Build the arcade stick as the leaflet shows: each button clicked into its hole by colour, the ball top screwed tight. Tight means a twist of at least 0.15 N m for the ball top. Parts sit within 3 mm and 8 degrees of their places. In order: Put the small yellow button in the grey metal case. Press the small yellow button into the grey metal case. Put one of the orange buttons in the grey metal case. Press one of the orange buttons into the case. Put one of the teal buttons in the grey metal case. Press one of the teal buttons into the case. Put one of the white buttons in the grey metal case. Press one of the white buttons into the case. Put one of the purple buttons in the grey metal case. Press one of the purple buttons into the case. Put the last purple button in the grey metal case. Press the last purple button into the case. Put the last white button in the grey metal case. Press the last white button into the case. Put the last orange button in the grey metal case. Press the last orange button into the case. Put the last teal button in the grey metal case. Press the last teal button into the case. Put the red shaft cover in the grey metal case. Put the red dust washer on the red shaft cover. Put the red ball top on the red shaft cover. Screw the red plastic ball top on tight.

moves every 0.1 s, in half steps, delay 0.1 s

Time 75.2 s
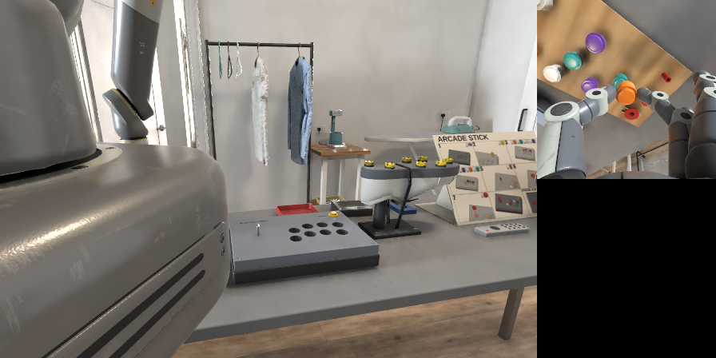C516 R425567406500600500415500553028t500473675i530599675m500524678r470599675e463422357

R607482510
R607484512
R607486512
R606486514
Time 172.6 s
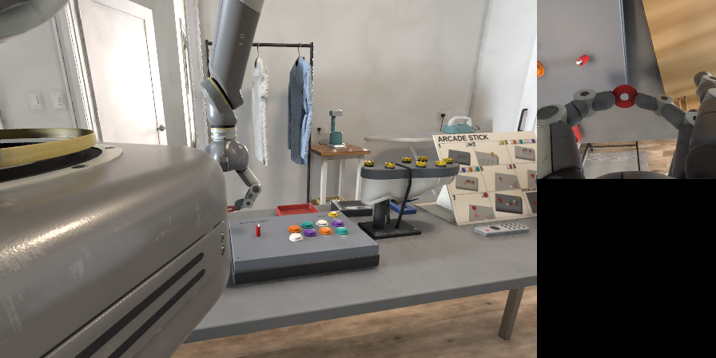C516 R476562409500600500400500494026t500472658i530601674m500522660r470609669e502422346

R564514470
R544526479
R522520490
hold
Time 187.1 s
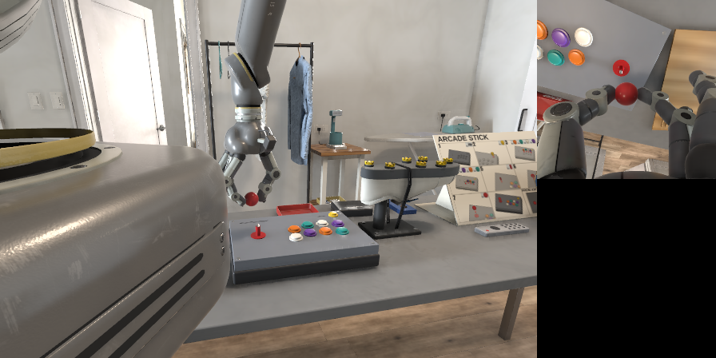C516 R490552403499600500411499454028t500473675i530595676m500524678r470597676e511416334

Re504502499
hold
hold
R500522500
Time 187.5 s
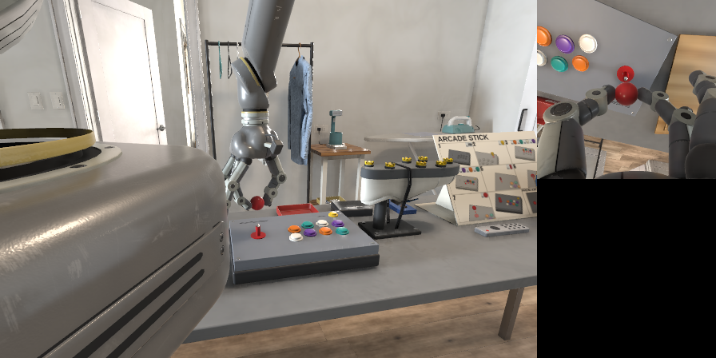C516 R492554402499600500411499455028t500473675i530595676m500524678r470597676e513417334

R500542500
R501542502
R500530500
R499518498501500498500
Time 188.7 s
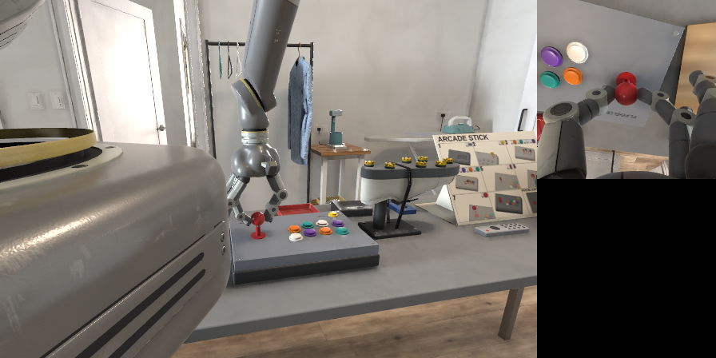C516 R492564402500600500403500476028t500473675i530595676m500525678r470597676e512422339

R500502500500604500500
R500502500500606500500
R500502500500608500500e471488508
R502502499500610500500
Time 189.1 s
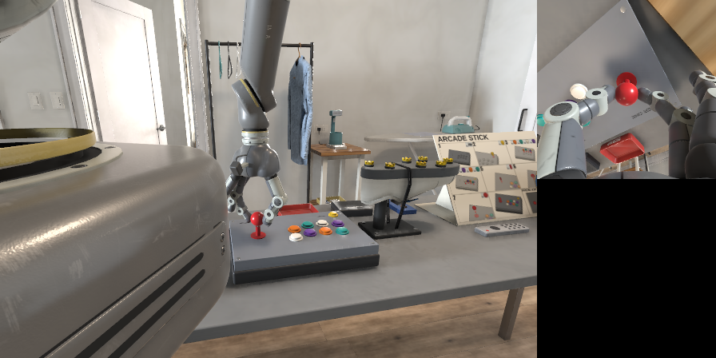C516 R492564402500600500415500553028t500473675i530595676m500525678r470597676e505418341

R502502499500610500500
R500502500500610500500
R499502498499610498500
R500502500499608498500
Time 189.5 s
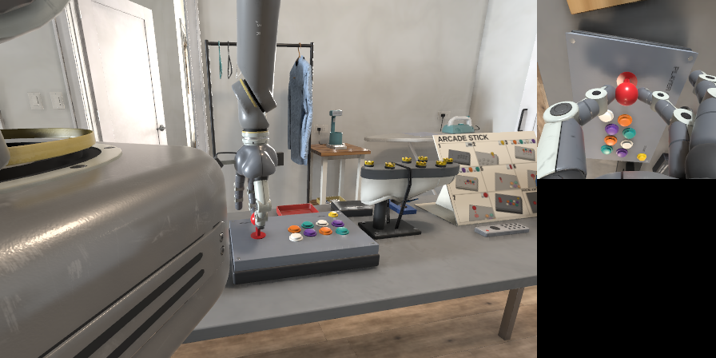C516 R492564402500600500484500599028t500473675i530595676m500525678r470597676e498416343

R502502499500608500500
R501502498500610500500
R501502498500610500500
R501502498500608500500e465496508
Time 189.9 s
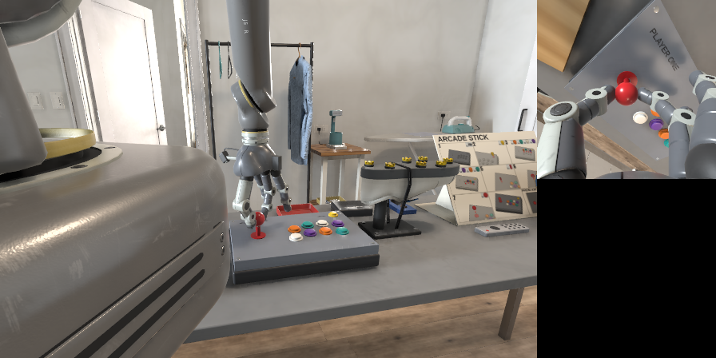C516 R492564402500600500562500578028t500473675i530595676m500525678r470597676e488414346

R501500498500608500500
R499500498500608500500
R499502498500608500500
R501500498500608500500
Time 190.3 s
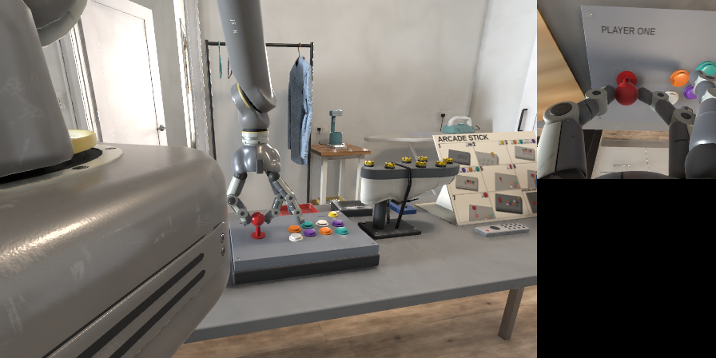C516 R492564402500600500600500506028t500473675i530595676m500525678r470597676e480413348

R502500499500608500500
R500502500500608500500
R499500498499608498500e459506509
R500500500500606500500
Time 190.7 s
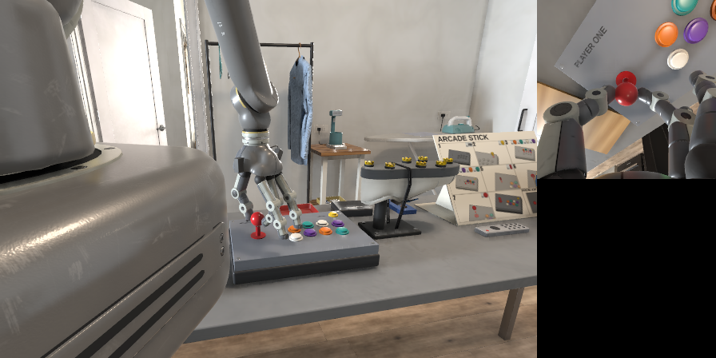C516 R492564402500600500571500430028t500473675i530595676m500524678r470597676e470414350

R502500499500608500500
R502500499500608500500
R500500500500604500500m500479493r500499500
R500500500500570500500
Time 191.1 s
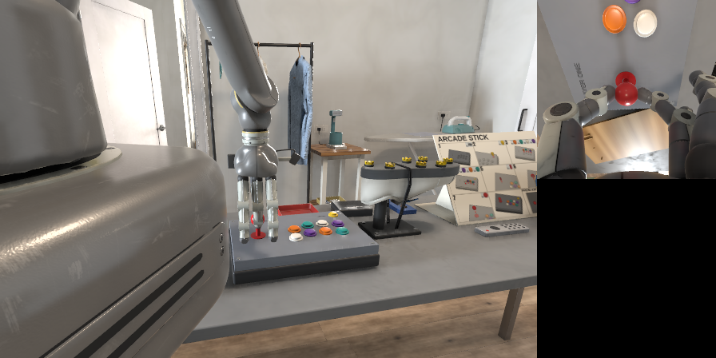C516 R492564402500600500496500400028t500473675i530595676m500524678r470597676e460416352

R500500500499526498500
Rt500515495r500499500
hold
Rt500513496m500482494
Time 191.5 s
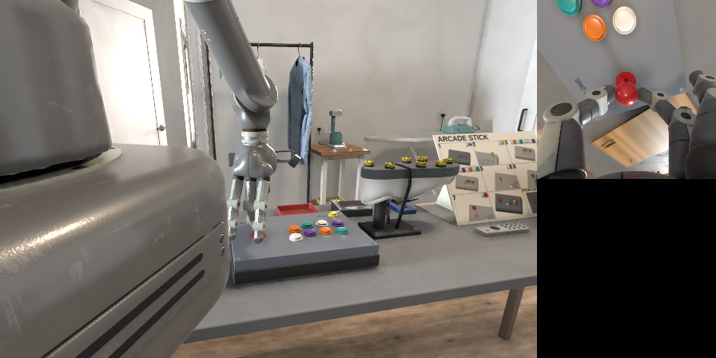C516 R492564402500600500475500403028t500473675i530595676m500524678r470595676e455418353

Rt500505499m500492498
Rt500499500m500501500r500501500
Rt500498500m500502500
Rt500497500m500503500
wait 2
Ri500510495m500501500r500509495
Rt500499500i500517491m500501500r500517490
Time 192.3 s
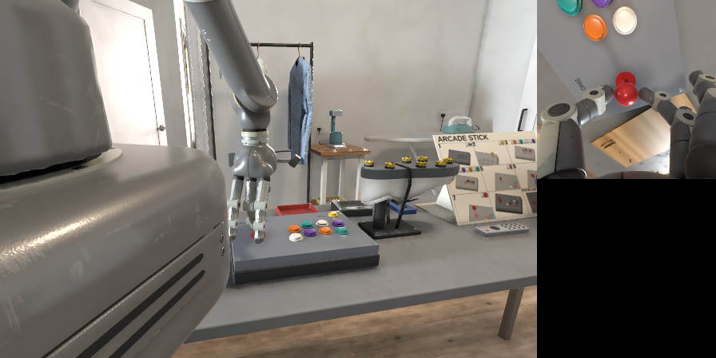C516 R492564402501600500475500403036t500469676i530595676m500528678r470596676e455418353

R500500500501494502500i500517491r500522486
R500500500501484502500i500516490m500501500r500518488
R500500500500452500500i500514490r500512491
R500500500500416500500i500510492r500507494
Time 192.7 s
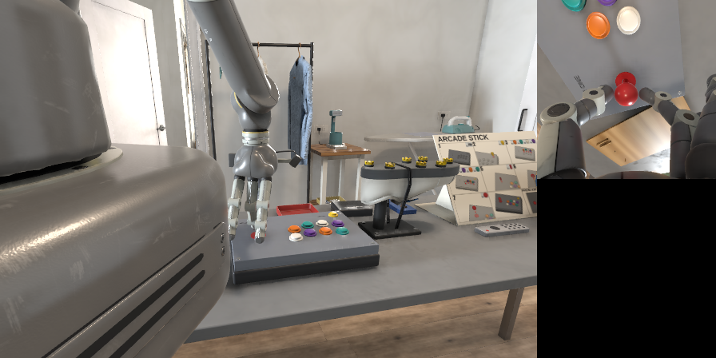C516 R492564402500600500486500401037t500469676i530616664m500529678r470619662e457417353

R500500500500398500500i500506495
R500500500500394500500i500503497
R500500500500396500500
R500498500500396500500i500501499r500501499
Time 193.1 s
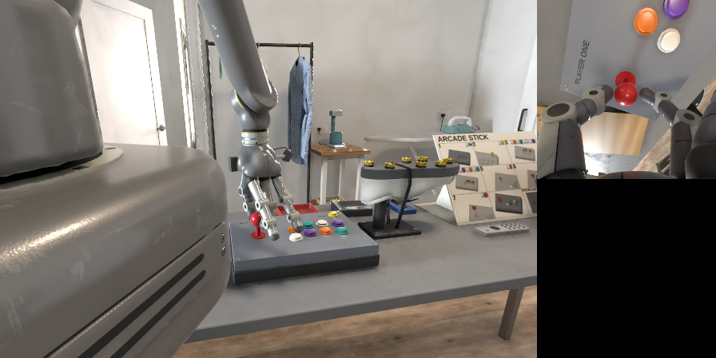C516 R492565402500600500551500414038t500469676i530624658m500530678r470624657e465415351

R500498500500396500500i500504497e551492488
R500500500501396502500
R502500499499396502500i500502498
R500500500498396501500
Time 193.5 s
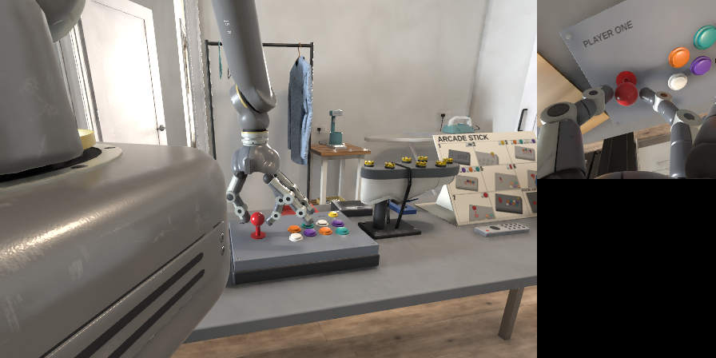C516 R492564402500600500599500487038t500469676i530625657m500530678r470625657e475414349

R498500501500396500500
R499500498500396500500
R501500498500396500500
R500500500501396502500
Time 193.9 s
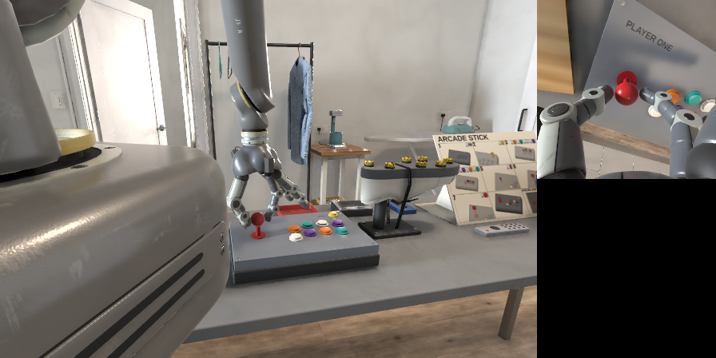C516 R492564402501600500577499564038t500469676i530625656m500530678r470625657e484414347

R500500500498396501500
R502500499498396501500
R500500500500396500500
R500500500500396500500
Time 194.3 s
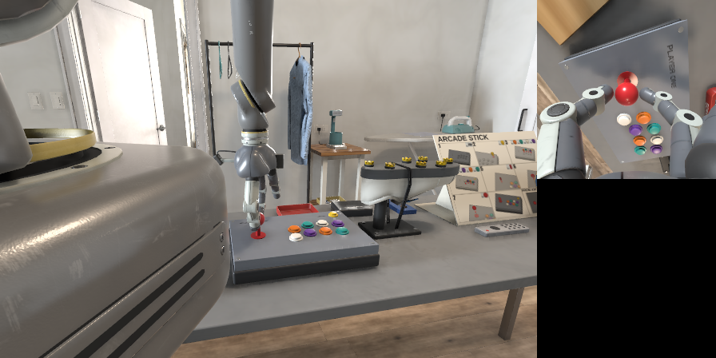C516 R492564402500600500507500600038t500469676i530625656m500530678r470625657e493415345

R499500498500396500500
R500500500500396500500e546514487
R500500500498396501500
R502500499498396501500
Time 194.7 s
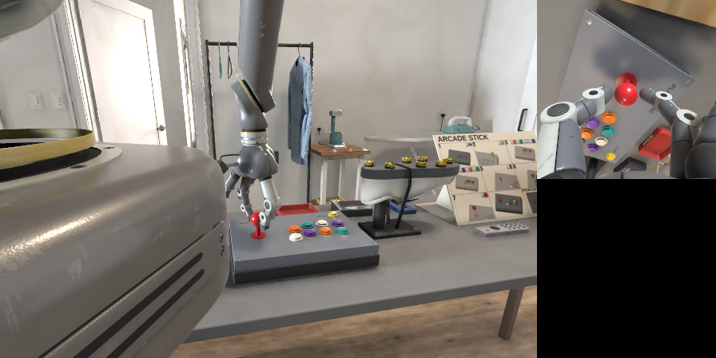C516 R492564402500600500432500574038t500469676i530625656m500530678r470625657e501417342

R500502500500396500500
R500500500500396500500
R500500500500394500500
R500500500500396500500t500503500m500497500
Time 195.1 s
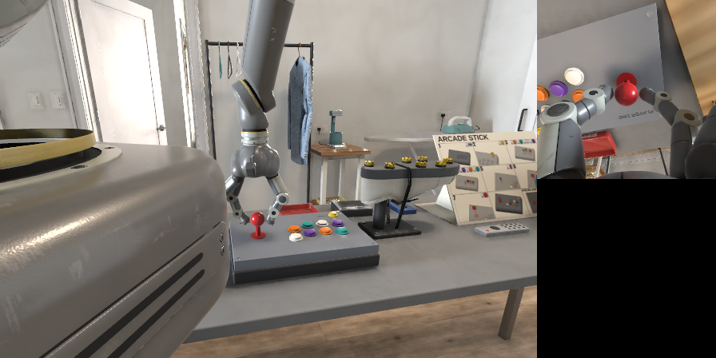C516 R492564402500600500400500501038t500469676i530625656m500530678r470625657e509420340

R500500500500426500500t500505500m500495500
R500500500500462500500t500505500m500495500
R500500500500486500500t500501500m500499500
R498500501500500500500t500504499i500498502m500493498r500498502
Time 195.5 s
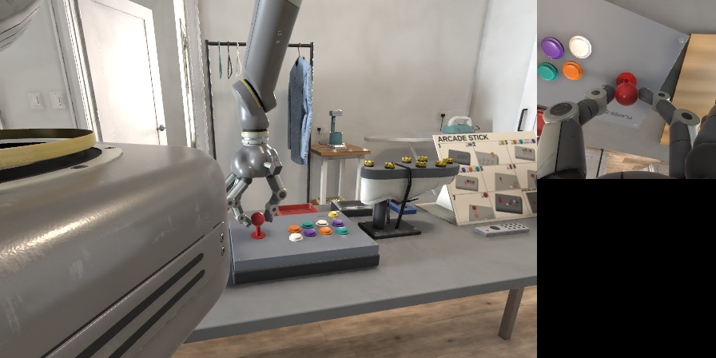C516 R492564402500600500411501455032t500472676i530625656m500527678r470625657e513422339

R498500501500536500500t500509497i500493506m500484495r500495505
R500500500500578500500t500514495i500493506m500478492r500493506
R500500500500600500500i500493506r500492506
R500500500500604500500t500515495i500492506m500478492r500492506
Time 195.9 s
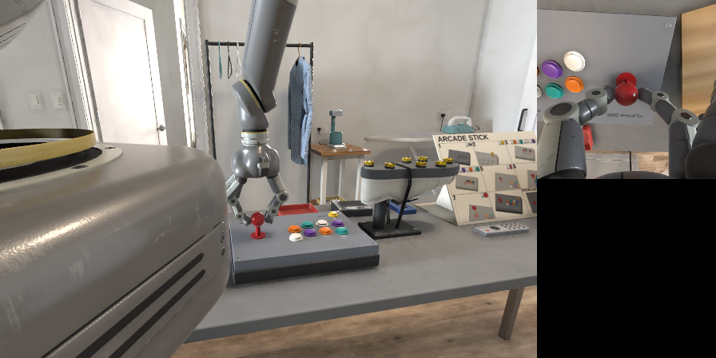C516 R492564402500600500402500482029t500473676i530620661m500524678r470621660e511421340

R500498500500604500500i500492506r500492506
R500498500500606500500i500492506r500492505e475488507
R500498500500608500500i500492505r500492505
R500498500500608500500r500492505
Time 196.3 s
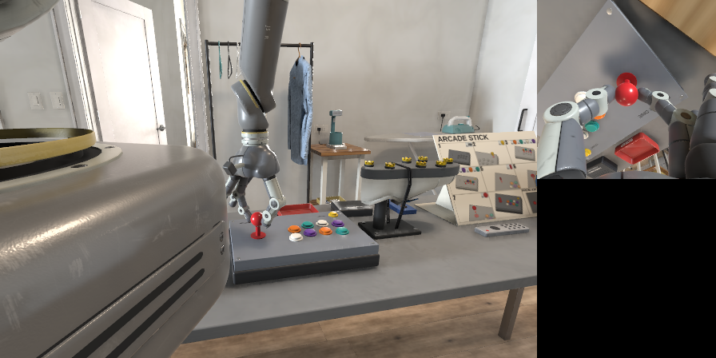C516 R492565402500600500426500567028t500473675i530611668m500524678r470609669e504418342

R500498500500608500500i500497502r500492505
R500498500502608499500i500495502r500492505
R500498500500608500500
R500498500500608500500
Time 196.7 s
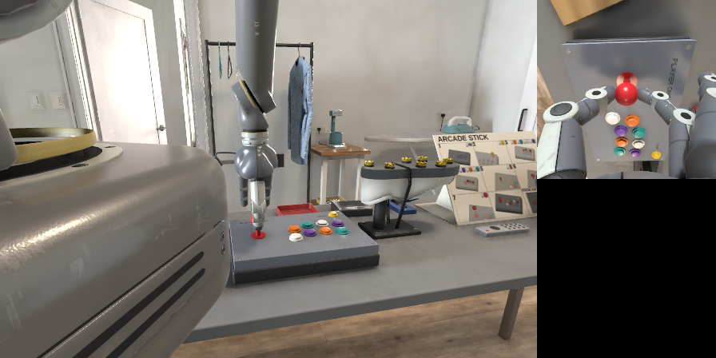C516 R492565402500600500501500600028t500473675i530603673m500524678r470600674e496416344

R500498500500608500500i500495502
R499498498500608500500i500494503
R499498498500606500500
R499498498499606498500
